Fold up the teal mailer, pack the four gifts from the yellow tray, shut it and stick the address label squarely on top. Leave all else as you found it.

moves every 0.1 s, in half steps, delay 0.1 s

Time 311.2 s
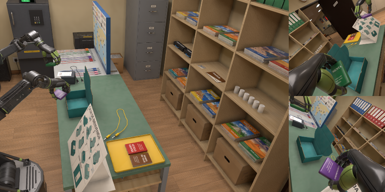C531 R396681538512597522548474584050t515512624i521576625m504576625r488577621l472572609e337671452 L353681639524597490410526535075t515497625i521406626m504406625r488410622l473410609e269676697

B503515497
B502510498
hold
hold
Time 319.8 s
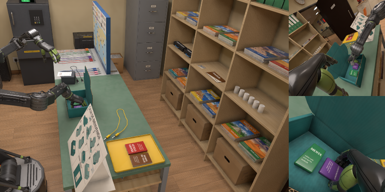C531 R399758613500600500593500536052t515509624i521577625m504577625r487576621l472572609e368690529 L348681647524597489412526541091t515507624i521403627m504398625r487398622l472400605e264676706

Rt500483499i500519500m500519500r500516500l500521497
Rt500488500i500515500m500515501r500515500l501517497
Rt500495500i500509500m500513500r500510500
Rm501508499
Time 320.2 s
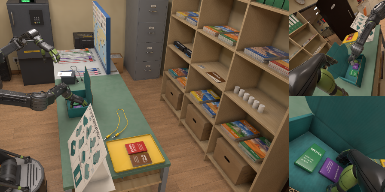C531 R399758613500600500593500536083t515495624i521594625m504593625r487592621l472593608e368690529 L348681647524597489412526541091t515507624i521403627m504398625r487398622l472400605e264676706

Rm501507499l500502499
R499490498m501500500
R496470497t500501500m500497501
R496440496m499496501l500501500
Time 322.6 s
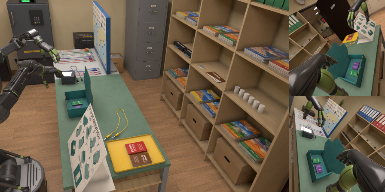C531 R375680572511597524541474588084t515497624i521597625m504596626r487597621l472597606e346667470 L348681647524597489412526541091t515507624i521403627m504398625r487398622l472400605e264676706

hold
R496498497 B500499500
B499495501
B498490502
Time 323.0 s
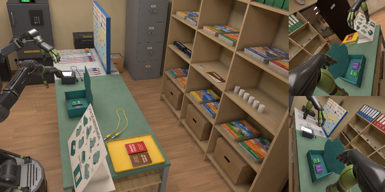C531 R375680572511597524541474588084t515497624i521597625m504596626r487597621l472597606e346666469 L348681647524597489412526541091t515507624i521403627m504398625r487398622l472400605e264676705

B497484503
L499496494500500500500 B496478504
B495473505
B494468506
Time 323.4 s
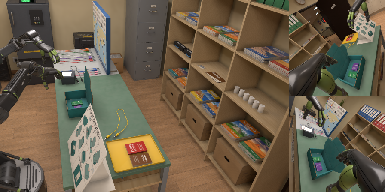C531 R376680567511597523540474588084t515497624i521597625m504596626r487597621l472597606e347666463 L348681642524597489412526540091t515507624i521403627m504398625r487398622l472400605e264676699

L498498496 B493463507
B493458508
B492454509
B491450509
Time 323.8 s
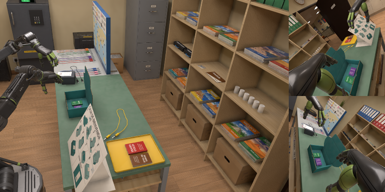C531 R379680554510597524538474589084t515497624i521597625m504596626r487597621l472597606e353666450 L349680628524596490411526538091t515507624i521403627m504398625r487398622l472400605e264676683

B490446510
B490442511
B490440511
B489437511
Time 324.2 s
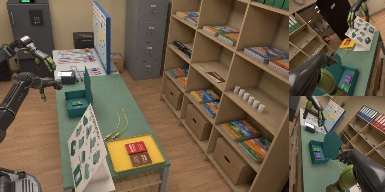C531 R383680537509597524536474590084t515497624i521597625m504596626r487597621l472597606e360666430 L352681610524597490410526536091t515507624i521403627m504398625r487398622l472400605e265676660

B489435512
B489434513
B488434513
B488433513
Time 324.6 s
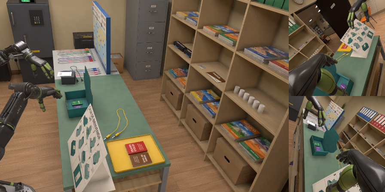C531 R390680511508597525532474591084t515497624i521597625m504596626r487597621l472597606e371666405 L356680582525597491409526532091t515507624i521403627m504398625r487398622l472400605e267676633

B488433512
B489432512
B489433512
B489435513
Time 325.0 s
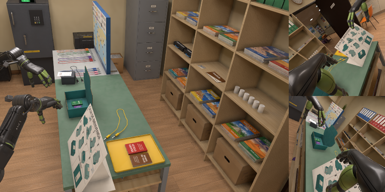C531 R398680486508597525529474592084t515497624i521597625m504596626r487597621l472597606e383666381 L361680557525597492408526529091t515507624i521403627m504398625r487398622l472400605e271676604

B489437512
B489439511
B489443511
B490446510
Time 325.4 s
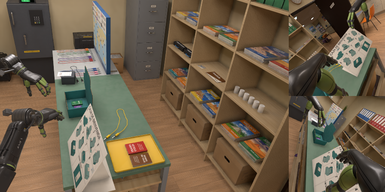C531 R407680464506597525525474593084t515497624i521597625m504596626r487597621l472597606e395666358 L367681533525597493407526525091t515507624i521403627m504398625r487398622l472400605e275676577

B491449509
B492454509
B493458508
B494462507
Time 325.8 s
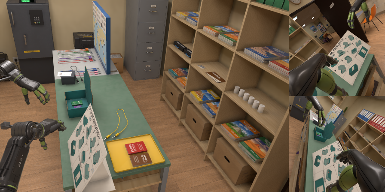C531 R414680445506597526523474594084t515497624i521597625m504596626r487597621l472597606e405666339 L372680513525597494406526523091t515507624i521403627m504398625r487398622l472400605e278676555

B494467506
B495472505
B496478504
B497484503
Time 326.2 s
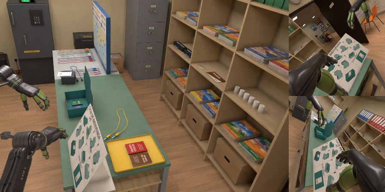C531 R419680434505597526521474594084t515497624i521597625m504596626r487597621l472597606e412666328 L376680501525597495406526521091t515507624i521403627m504398625r487398622l472400605e281676540

B498489502
hold
B500498501
B500497503
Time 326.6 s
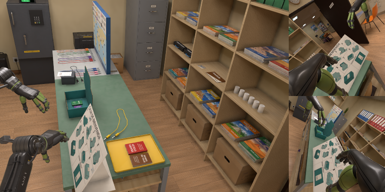C531 R421680430505597526520474594084t515497624i521597625m504596626r487597621l472597606e415666324 L378680497525597495406526520091t515507624i521403627m504398625r487398622l472400605e283676535

B500494506
B501490508
B501487510
B502484512
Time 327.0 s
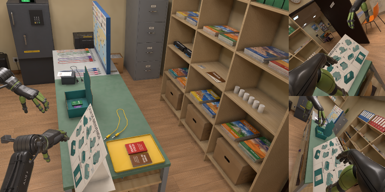C531 R421680430505597525519474595084t515497624i521597625m504596626r487597621l472597606e417666323 L377681497526597495405526519091t515507624i521403627m504398625r487398622l472400605e282676533

B502481515
B502478517
B502476520
B503473522
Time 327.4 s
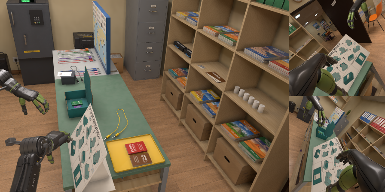C531 R425680429504597526515474595084t515497624i521597625m504596626r487597621l472597606e426666322 L378681493526597496405526515091t515507624i521403627m504398625r487398622l472400605e282676526

B504470524
B504467526
B504464528
B504461531
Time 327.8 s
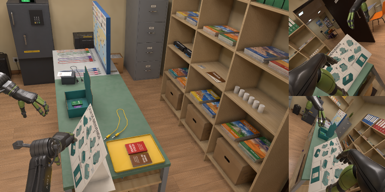C531 R432680427502597526508474596084t515497624i521597625m504596626r487597621l472597606e440666320 L380680488526597498404526508091t515507624i521403627m504398625r487398622l472400605e281676514

B505459533
B505457535
B506454536
B506452538
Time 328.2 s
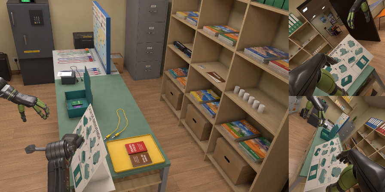C531 R440680425499597526498474597084t515497624i521597625m504596626r487597621l472597606e459666320 L383680481526597501403526498091t515507624i521403627m504398625r487398622l472400605e282676497

B506450540
B506448542
B507446543
B507444545
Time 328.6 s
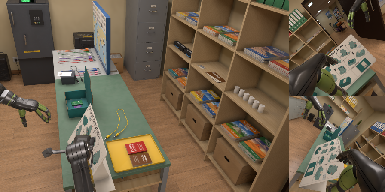C531 R450680425497597526488474596084t515497624i521597625m504596626r487597621l472597606e483666322 L387681474526597503404526488091t515507624i521403627m504398625r487398622l472400605e286676476

B508442546
B508440548
B508439549
B508438550
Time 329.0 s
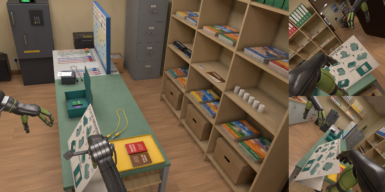C531 R462680425493597525475474593084t515497624i521597625m504596626r487597621l472597606e509666329 L394680465525597507407526475091t515507624i521403627m504398625r487398622l472400605e293676454

B509436551
B509435552
B509434553
B509433553
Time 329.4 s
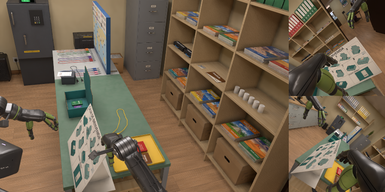C531 R478680428489597524459474588084t515497624i521597625m504596626r487597621l472597606e537666340 L403680456524597511412526459091t515507624i521403627m504398625r487398622l472400605e305676430

B509432554
B510432555
B510432555
B510431555
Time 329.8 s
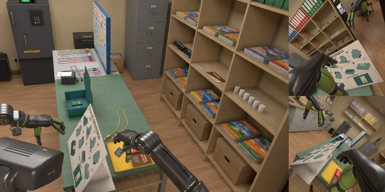C531 R492680434485597521446474580084t515497624i521597625m504596626r487597621l472597606e565666356 L414680449521597515420526446091t515507624i521403627m504398625r487398622l472400605e321676407

B509430555
B509430555
B509431555
B510431556
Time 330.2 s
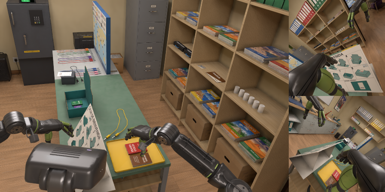C531 R504680441482597519435474571084t515497624i521597625m504596626r487597621l472597606e590666377 L424681444519597518429526435091t515507624i521403627m504398625r487398622l472400605e341676387

B510431556
B510432555
B510432554
B509433554
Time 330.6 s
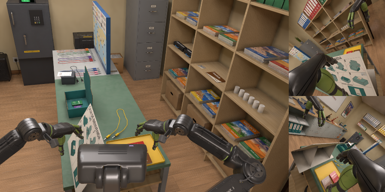C531 R517680452479597515422474558084t515497624i521597625m504596626r487597621l472597606e611666402 L438680440515597521442526422091t515507624i521403627m504398625r487398622l472400605e364676370

B509433553
B509434552
B509436551
B508438550
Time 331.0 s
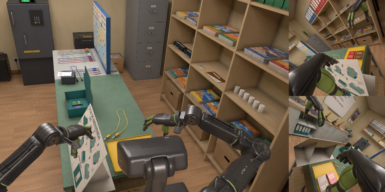C531 R527680463477597512414474544084t515497624i521597625m504596626r487597621l472597606e628666429 L451680439512597523456526414091t515507624i521403627m504398625r487398622l472400605e388676358

B508439549
B508440548
B508441547
B507443545
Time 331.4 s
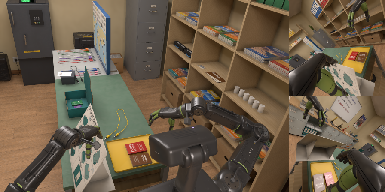C531 R534680475475597508409474531084t515497624i521597625m504596626r487597621l472597606e639666457 L462680440508597525469526409091t515507624i521403627m504398625r487398622l472400605e413676350

B507445544
B507448542
B507449541
B506451539
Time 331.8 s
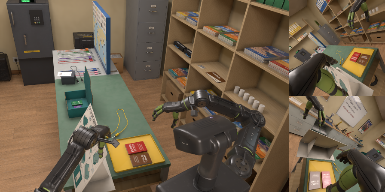C531 R539680486474597505405474519084t515497624i521597625m504596626r487597621l472597606e645666482 L472680442505597526481526405091t515507624i521403627m504398625r487398622l472400605e435676347

B505454537
B505456535
B505459533
B505461532
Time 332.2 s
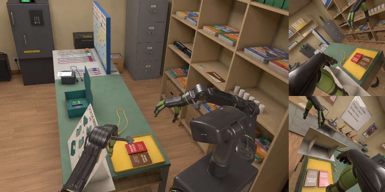C531 R541680496474597502404474508084t515497624i521597625m504596626r487597621l472597606e648666504 L481680445502597526492526404091t515507624i521403627m504398625r487398622l472400605e454676346

B504464529
B504466527
B503468525
B503471523
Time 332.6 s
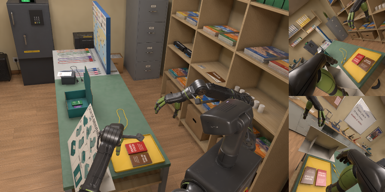C531 R542680504474597499403474499084t515497624i521597625m504596626r487597621l472597606e648666522 L487681448500597526501526403091t515507624i521403627m504398625r487398622l472400605e470676347

B503475520
B503478518
B502480516
B501483513
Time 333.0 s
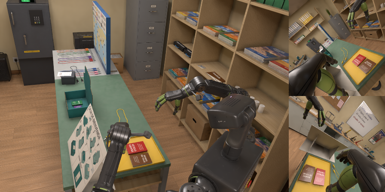C531 R543680510474597498404474494084t515497624i521597625m504596626r487597621l472597606e647666534 L491680450498597526506526404091t515507624i521403627m504398625r487398622l472400605e480676348

B501487510
B501490508
B501492506
B501495504
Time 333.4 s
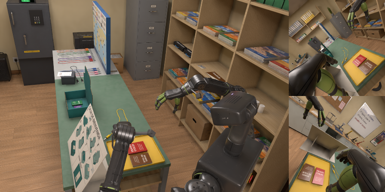C531 R544680513474597497404474490084t515497624i521597625m504596626r487597621l472597606e647666541 L494680452497597526510526404091t515507624i521403627m504398625r487398622l472400605e486676349

hold
hold
hold
hold
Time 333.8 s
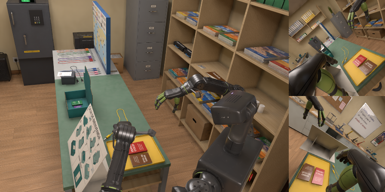C531 R543680514474597497404474489084t515497624i521597625m504596626r487597621l472597606e646666542 L493681452497597526511526404091t515507624i521403627m504398625r487398622l472400605e487676350

hold
hold
hold
Rt500494499i500507498m500504499r500501500
Rt497483495i500518492m500514495r500509498l499504498
